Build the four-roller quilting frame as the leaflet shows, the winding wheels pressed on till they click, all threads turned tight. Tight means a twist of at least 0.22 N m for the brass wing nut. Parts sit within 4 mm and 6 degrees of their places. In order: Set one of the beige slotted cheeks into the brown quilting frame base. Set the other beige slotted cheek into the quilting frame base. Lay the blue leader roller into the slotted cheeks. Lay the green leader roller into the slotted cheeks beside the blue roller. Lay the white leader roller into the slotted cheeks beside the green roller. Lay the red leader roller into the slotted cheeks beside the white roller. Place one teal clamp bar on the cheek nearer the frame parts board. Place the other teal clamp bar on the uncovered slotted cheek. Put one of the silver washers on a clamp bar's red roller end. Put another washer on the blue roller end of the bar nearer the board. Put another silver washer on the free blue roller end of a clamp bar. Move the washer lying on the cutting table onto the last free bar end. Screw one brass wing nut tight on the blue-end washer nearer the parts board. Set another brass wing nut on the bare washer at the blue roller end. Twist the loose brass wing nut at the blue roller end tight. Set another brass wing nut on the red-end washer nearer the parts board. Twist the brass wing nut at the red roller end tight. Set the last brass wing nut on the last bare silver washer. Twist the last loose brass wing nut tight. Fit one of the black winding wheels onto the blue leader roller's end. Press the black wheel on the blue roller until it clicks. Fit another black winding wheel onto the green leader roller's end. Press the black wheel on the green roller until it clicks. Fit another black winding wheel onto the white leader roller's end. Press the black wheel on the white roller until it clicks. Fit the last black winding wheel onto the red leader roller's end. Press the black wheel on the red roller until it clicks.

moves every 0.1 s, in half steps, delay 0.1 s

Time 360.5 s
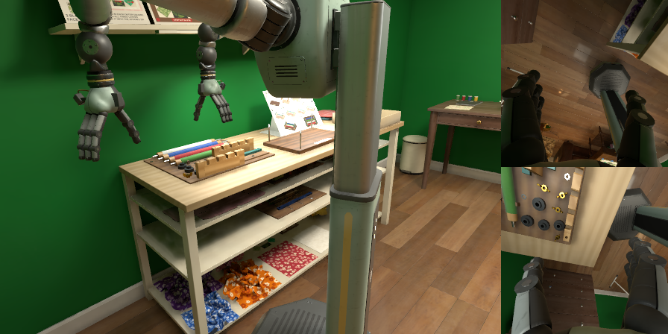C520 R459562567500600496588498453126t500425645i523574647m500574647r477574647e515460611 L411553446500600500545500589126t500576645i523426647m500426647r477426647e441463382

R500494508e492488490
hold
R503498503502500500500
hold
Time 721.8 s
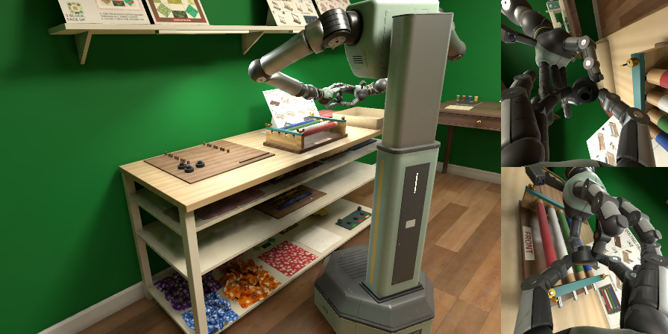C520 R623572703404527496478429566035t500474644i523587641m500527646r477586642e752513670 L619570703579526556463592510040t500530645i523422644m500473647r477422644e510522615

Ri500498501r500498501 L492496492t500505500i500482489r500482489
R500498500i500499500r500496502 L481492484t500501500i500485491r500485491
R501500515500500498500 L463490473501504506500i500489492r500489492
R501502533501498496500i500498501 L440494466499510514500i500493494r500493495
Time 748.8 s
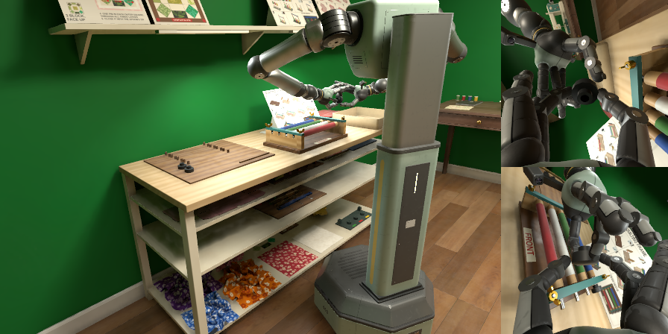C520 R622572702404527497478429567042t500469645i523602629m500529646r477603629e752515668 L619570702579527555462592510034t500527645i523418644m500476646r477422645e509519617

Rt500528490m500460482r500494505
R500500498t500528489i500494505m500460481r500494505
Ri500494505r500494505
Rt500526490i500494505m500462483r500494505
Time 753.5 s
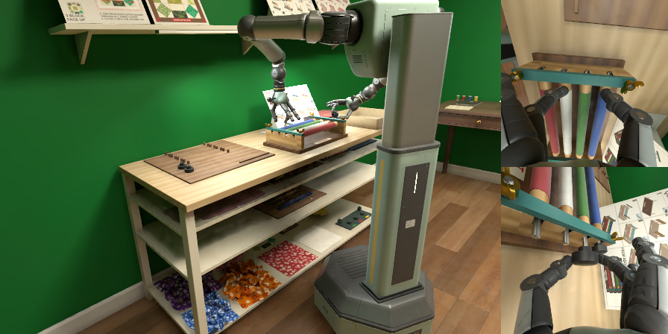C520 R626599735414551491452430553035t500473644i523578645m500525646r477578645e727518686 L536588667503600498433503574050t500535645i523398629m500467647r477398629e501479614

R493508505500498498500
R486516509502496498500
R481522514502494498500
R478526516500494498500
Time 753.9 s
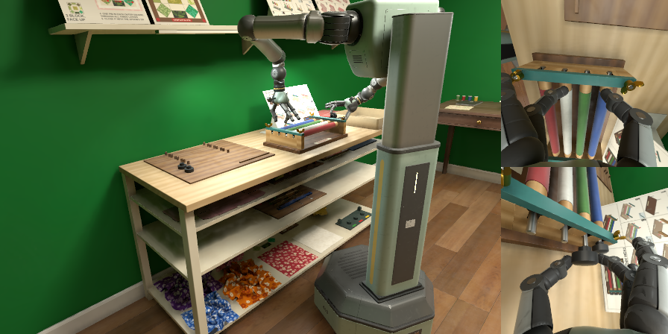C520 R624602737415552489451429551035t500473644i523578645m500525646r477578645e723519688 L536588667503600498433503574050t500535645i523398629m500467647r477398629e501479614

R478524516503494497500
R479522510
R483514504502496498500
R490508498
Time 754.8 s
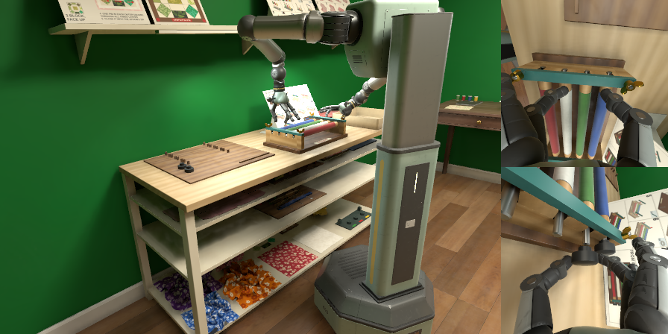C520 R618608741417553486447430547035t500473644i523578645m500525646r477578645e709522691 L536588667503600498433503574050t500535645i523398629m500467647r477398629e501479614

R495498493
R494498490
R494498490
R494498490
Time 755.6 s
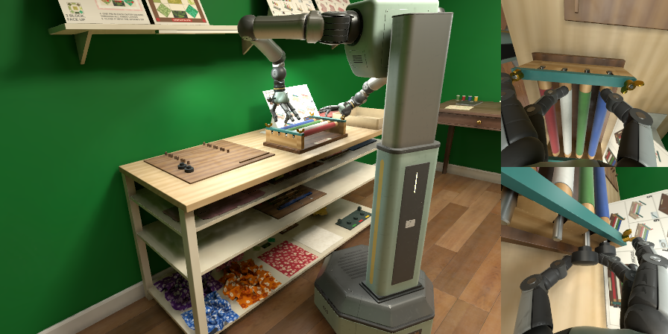C520 R616608740417553486447430547035t500473644i523578645m500525646r477578645e709523690 L536588667503600498433503574050t500535645i523398629m500467647r477398629e501479614

hold
hold
hold
R501496496
R497496493
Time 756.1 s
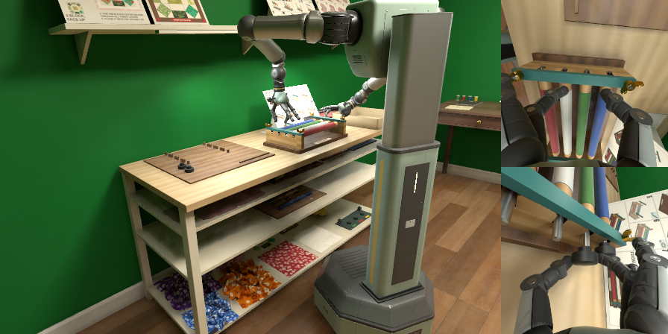C520 R616608740417553486447430547035t500473644i523578645m500525646r477578645e709523690 L536588667503600498433503574050t500535645i523398629m500467647r477398629e501479614

R494496490
R490498488
R501498496500500500500
hold
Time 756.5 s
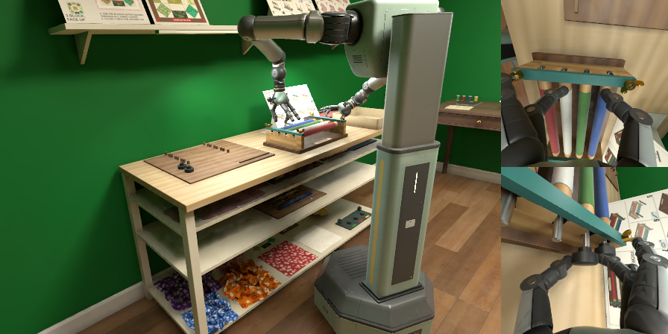C520 R616608739417554487447430548034t500473644i523578645m500525646r477578645e710523690 L536588667503600498433503574050t500535645i523398629m500467647r477398629e501479614

hold
hold
hold
R498498498
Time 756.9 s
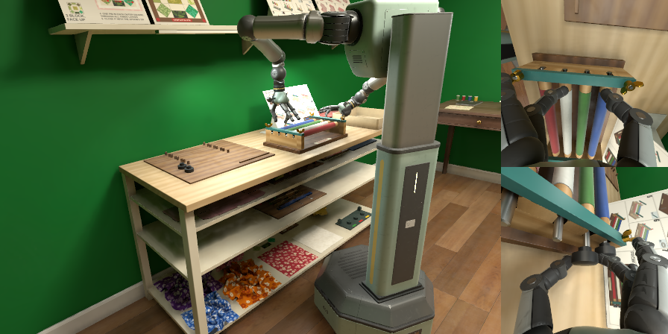C520 R616608739417554486447430548035t500473644i523578645m500525646r477578645e710523690 L536588667503600498433503574050t500535645i523398629m500467647r477398629e501479614

hold
R500496498
R504496501
R510494502498500502500
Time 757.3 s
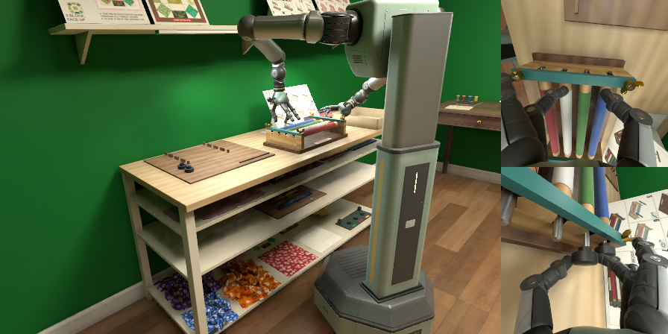C520 R616608739417554486447430547035t500473644i523578645m500525646r477578645e710523690 L536588667503600498433503574050t500535645i523398629m500467647r477398629e501479614

R520486500
R528474492500500502500
R533460481
R532456474500500502500
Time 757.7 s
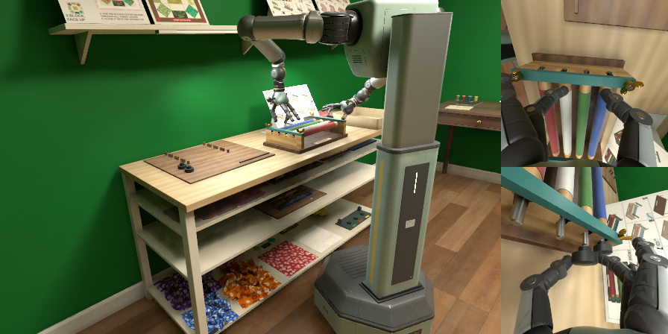C520 R621604739416553486448430548035t500473644i523578645m500525646r477578645e713521690 L536588667503600498433503574050t500535645i523398629m500467647r477398629e501479614

R526464477
R514480485
R503492495
R498502502
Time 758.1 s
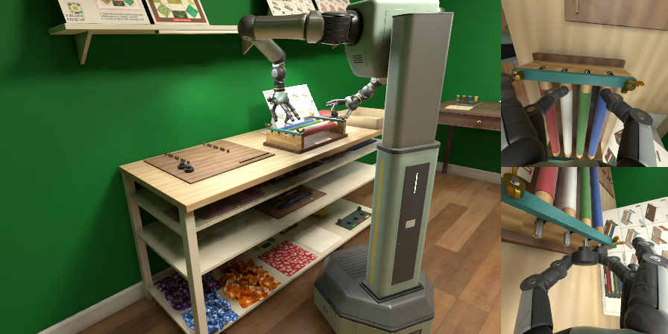C520 R625598735416552486448430548035t500473644i523578645m500525646r477578645e724517688 L536588667503600498433503574050t500535645i523398629m500467647r477398629e501479614

hold
hold
hold
hold
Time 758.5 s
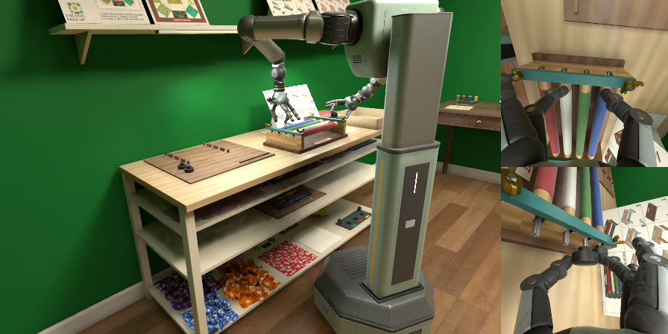C520 R625599736416552485448430549035t500473644i523578645m500525646r477578645e723518688 L536588667503600498433503574050t500535645i523398629m500467647r477398629e501479614

R496504501
R490512508
R482524515
R477530520500500498500
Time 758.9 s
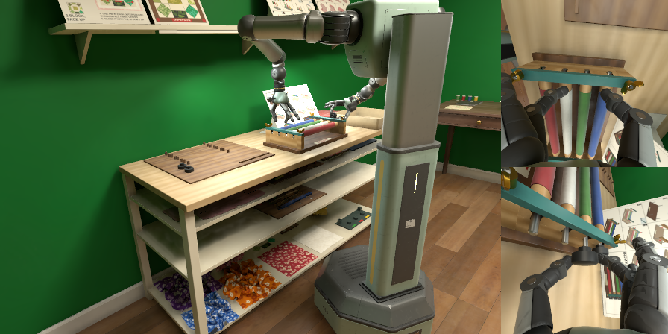C520 R623601737416552485448430548035t500473644i523578645m500525646r477578645e721519689 L536588667503600498433503574050t500535645i523398629m500467647r477398629e501479614

R476530515
R479524510
R487514503
R492504498
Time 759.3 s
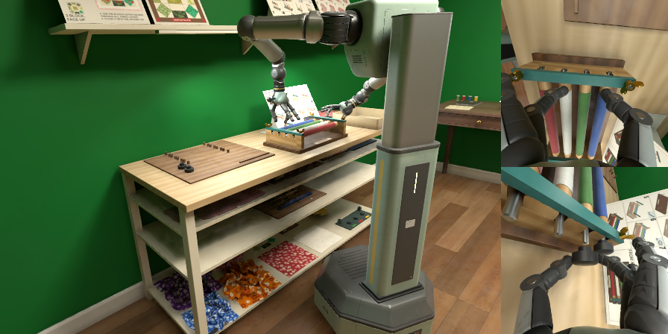C520 R618607741416553485447430548035t500473644i523578645m500525646r477578645e710522690 L536588667503600498433503574050t500535645i523398629m500467647r477398629e501479614

hold
R500498498
hold
hold
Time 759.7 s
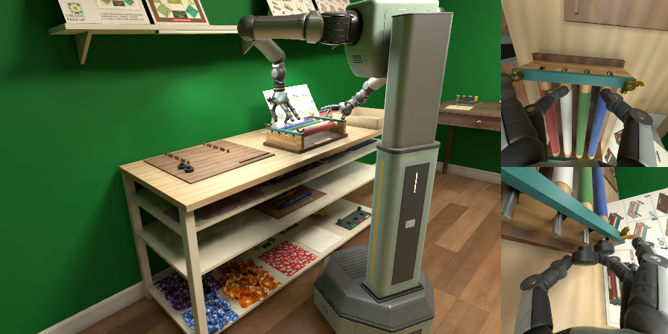C520 R617607740416553485448430548035t500473644i523578645m500525646r477578645e709523690 L536588667503600498433503574050t500535645i523398629m500467647r477398629e501479614

hold
R499498494
R496498491
R494498490
R492498490
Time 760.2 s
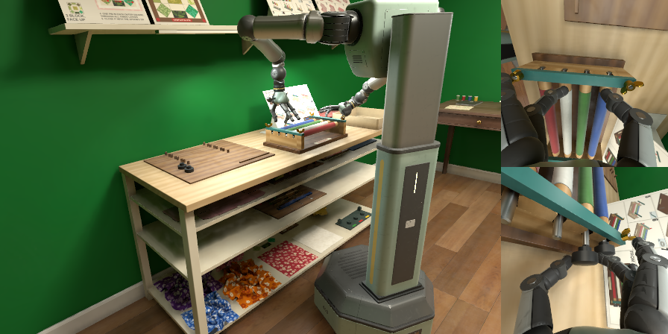C520 R617608740416553485448430548035t500473644i523578645m500525646r477578645e709523690 L536588667503600498433503574050t500535645i523398629m500467647r477398629e501479614

R492498490
R492498490
R492498490
R494498490
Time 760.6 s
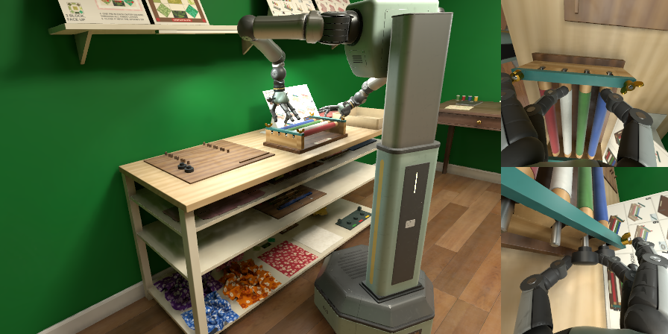C520 R615607738416553485448430548035t500473644i523578645m500525646r477578645e709523690 L536588667503600498433503574050t500535645i523398629m500467647r477398629e501479614

R494498490
R492498490
R492498490
R494500490
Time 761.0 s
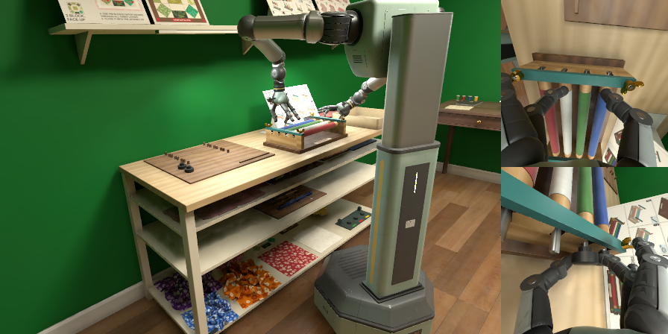C520 R613607737416553485448430548035t500473644i523578645m500525646r477578645e710524690 L536588667503600498433503574050t500535645i523398629m500467647r477398629e501479614

R495500493
R500498498
hold
Rt500519494m500469487
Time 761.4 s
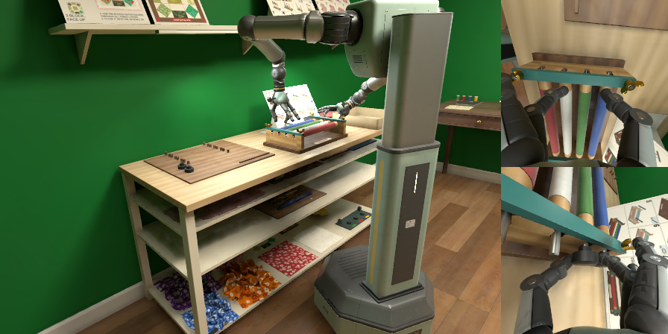C520 R613607736416553485448430548035t500473644i523578645m500525646r477578645e710524690 L536588667503600498433503574050t500535645i523398629m500467647r477398629e501479614

hold
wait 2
R500500498t500518495m500472489 L500504498
Rt500508498m500487496 L500512498
Rt500499500m500500501 L501520496
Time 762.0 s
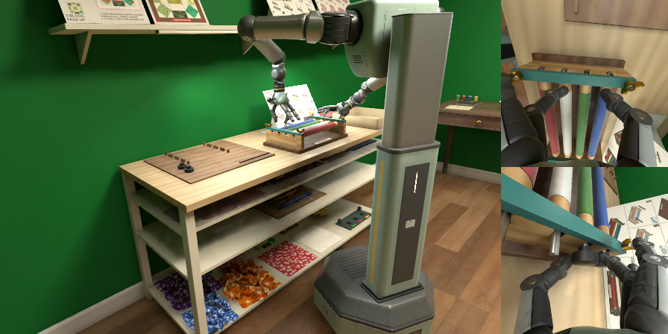C520 R613607736416553485448430548035t500473644i523578645m500525646r477578645e709524690 L536589667503600498433503574050t500535645i523398629m500467647r477398629e501479614

R501500496m500501500 L501526496500500498500
Rt500499500 L500528498
Rt500499500m500500499 L500524498
R498498498t500498500m500500499 L501518496500500500500
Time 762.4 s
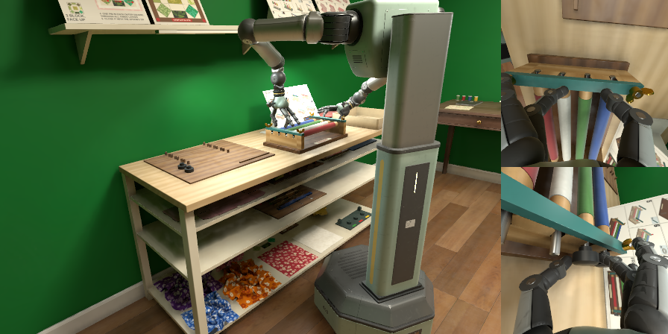C520 R613607736416553485448430548039t500472644i523578645m500528646r477578645e710524690 L536595667503600498433504574050t500535645i523398629m500467647r477398629e501482615

R500498498t500493500i500505498m500505500r500505498 L503512497
R511498506t500493500i500513493m500506500r500514492 L503508497
R519496516i500514492m500505501r500517489 L503510497
R515486526t500497501i500514492r500516489
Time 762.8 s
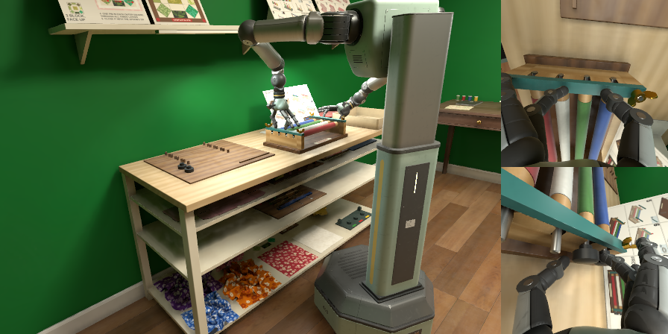C520 R614607737416553485448430548048t500466644i523585642m500532646r477585642e709524690 L536596667503600499432503574050t500534644i523398629m500467647r477398629e501483615

R506478530i500512491r500513491 Lt500501501
R489470524i500511492
R473468512r500505496
R470478497
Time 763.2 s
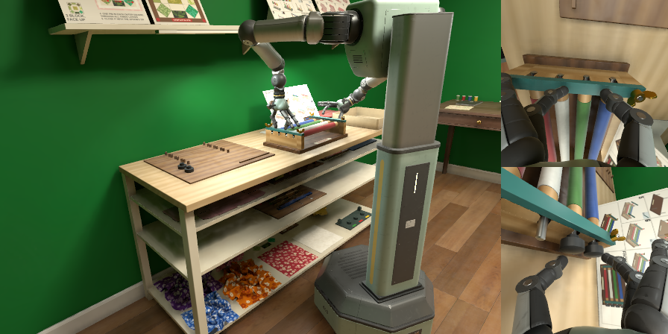C520 R614603743416552485448430548052t500464645i523600632m500534646r477601631e706521692 L536596667502600499432502573049t500534644i523398629m500467647r477398629e501484616

R476492487i500501499
R478496479r500501499
R475496476i500501499 Lt500502502
Rt500502500
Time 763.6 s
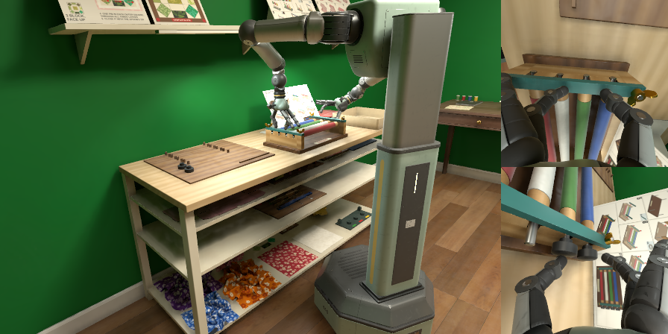C520 R612601743417554486447430548053t500463645i523601631m500534646r477602630e706520692 L536596667502600499432502573049t500534644i523398629m500467647r477398629e501484616

Lt500503502
hold
Rt500503500
Lt500503501
R483498486 L499504496
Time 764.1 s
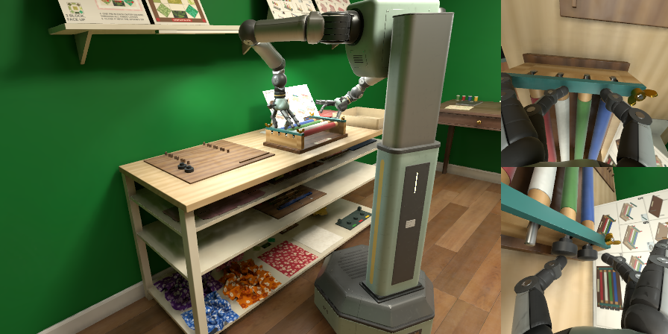C520 R612601743417555486446430547054t500463645i523601631m500534646r477602629e706520692 L536596667502600499432502573049t500534645i523398629m500467647r477398629e501483615

R492494492494502509500t500504500 L497494495
R509482506493506513500 L488474491497496497500
R526464514491508512500 L476454487498486498500t500500499
R537440510491508512500t500502500 L450452475500470500500t500499499
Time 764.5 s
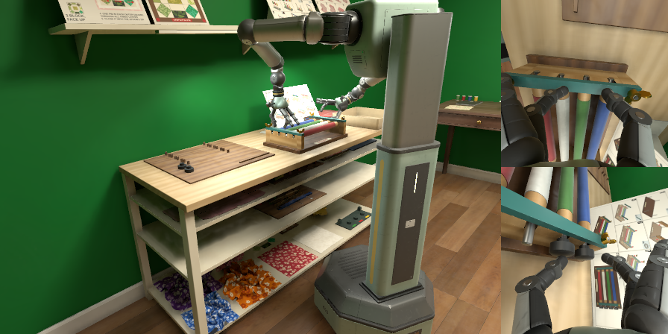C520 R612599744415550486450429550051t500465645i523601630m500534646r477602629e707521692 L534593666503600498430504572052t500536646i523398629m500467647r477398629e501482614

R540420496493508513500t500499500 L422464462500456500500e476484433
R539416470493508513500 L399478455500444500500
R535424442494508511500 L392490452500438502500t500499500
R538442420494508511500e605492449 L388496451500436502500
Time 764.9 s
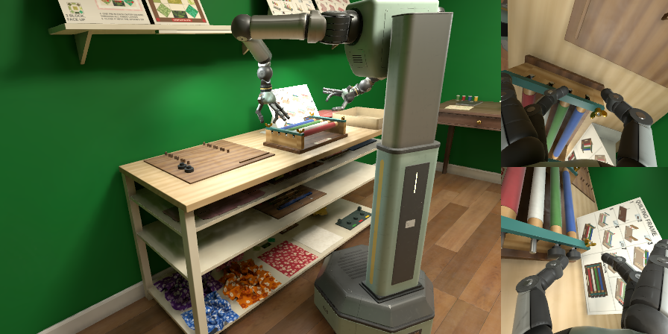C520 R620583741410542489460428557051t500465645i523601630m500534646r477602629e722517689 L517586658504600499410504543051t500535645i523398629m500467647r477398629e495479599

R541460405493506513500e599494442 L395496455500440502500
R545474395493506513500e590494436 L422496464500454502500
R545480395493506513500 L452496477500472502500
R547482398493506513500 L476496489500486502500
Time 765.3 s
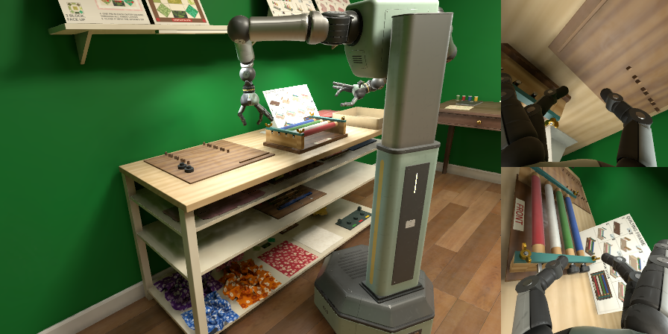C520 R629574721406534493469428562052t500465645i523601630m500534646r477602629e745515676 L497585650504600501400504505050t500535645i523398629m500467647r477398629e493482584

R543484405494506511500 L495498497
R532488427496504509500
R519492449497502505500
R509496475
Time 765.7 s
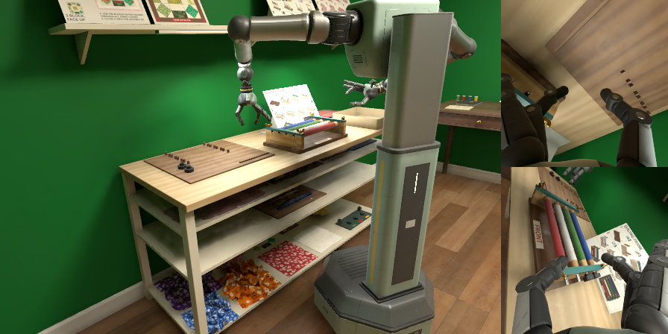C520 R637571703404527496477429566052t500465645i523601630m500534646r477602629e759511663 L495585649503600500400503502050t500535645i523398629m500467647r477398629e492482582

R504498493500500502500
hold
hold
hold
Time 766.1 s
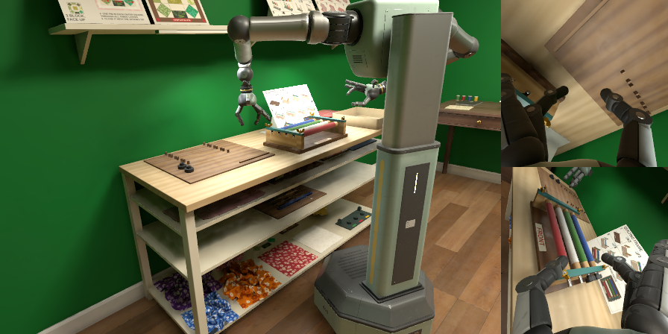C520 R638571702404527496477429567052t500465645i523601630m500534646r477602629e760510661 L495585649503600500400503502050t500535645i523398629m500467647r477398629e492482583

R500498498
B498504502
B494515509
B488529518
B483541525
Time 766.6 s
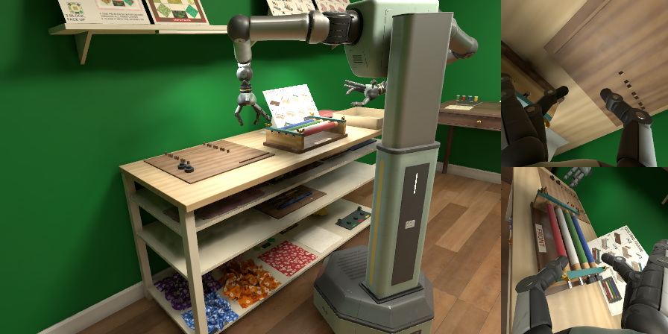C520 R635571701404526495477429567052t500465645i523601630m500534646r477602629e757510660 L493585647502600500400502501050t500535645i523398629m500467647r477398629e490482579

B480547528
B479548529
B483539524
B488527517
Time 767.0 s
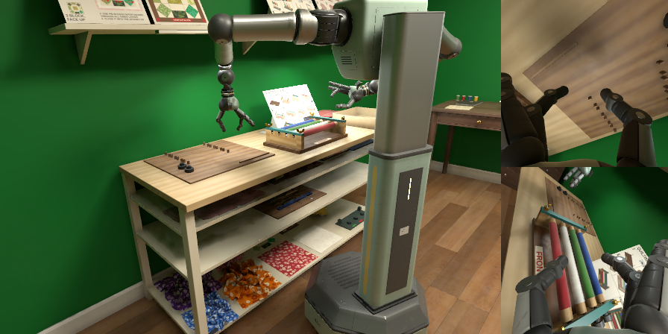C520 R608571684405527487471429564052t500465645i523601630m500534646r477602629e735510655 L471586619503600501400503492050t500535645i523398629m500467647r477398629e476482552

B495512508
L512494509
hold
hold
